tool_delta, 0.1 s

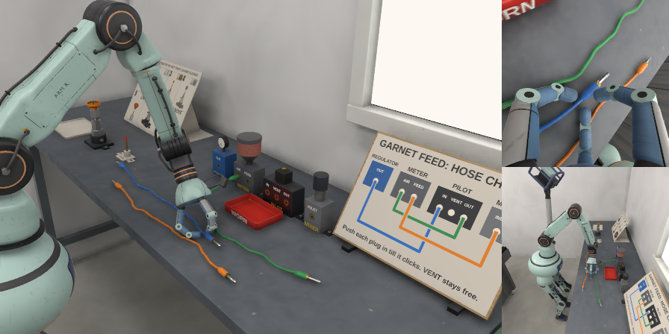R -115 673 1046, 34 82 -46, -45 -29 -84, 27, tips 0 -22 132, 19 11 133, -18 10 133. Base. Camera 1533, 0 42 91, 100 0 0

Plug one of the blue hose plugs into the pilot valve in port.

R504502505500500500501t500499500i500500500m500500500 B500500500
